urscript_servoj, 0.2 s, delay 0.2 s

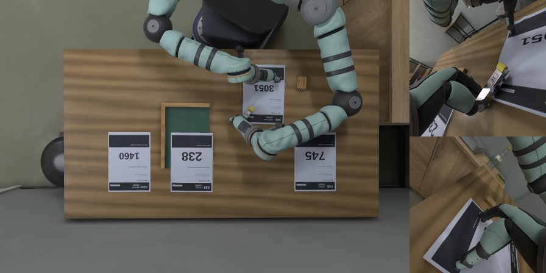R joints 95 11 -66 91 110 -73 0, 346 205 11, -1 2 -100, -43 90 2, 81, tips 13 -11 103, 17 89 104, 4 90 105. L joints 69 67 -43 93 142 -94 -33, 527 216 17, 0 0 -100, 14 99 0, 13, tips 15 -25 104, 16 -50 105, 4 -50 105. Torso joints 139. Base. Camera 631 109 1313, 0 2 -100, -50 87 2
servoj([1.6519, 0.1886, -1.1503, 1.5910, 1.9239, -1.2825, -0.0072]) # right
rq_move(0) # right
set_thumb([0.013, -0.011, 0.103]) # right
set_index([0.017, 0.089, 0.104]) # right
set_middle([0.004, 0.090, 0.105]) # right
servoj([1.2002, 1.1758, -0.7554, 1.6298, 2.4798, -1.6473, -0.5772]) # left
rq_move(215) # left
set_thumb([0.015, -0.025, 0.104]) # left
set_index([0.016, -0.050, 0.105]) # left
set_middle([0.004, -0.050, 0.105]) # left
set_torso([0.139])
set_base([0.000, 0.000, 0.0000])

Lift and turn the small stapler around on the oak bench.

servoj([1.6577, 0.1807, -1.1593, 1.5805, 1.9291, -1.2918, -0.0054]) # right
set_middle([0.005, 0.092, 0.105]) # right
servoj([1.2588, 1.1050, -0.7780, 1.4910, 2.4847, -1.7024, -0.6030]) # left
rq_move(255) # left
set_thumb([0.014, -0.047, 0.096]) # left
set_index([0.017, -0.035, 0.100]) # left
set_middle([0.004, -0.044, 0.102]) # left
set_base([0.000, 0.000, -0.0001])
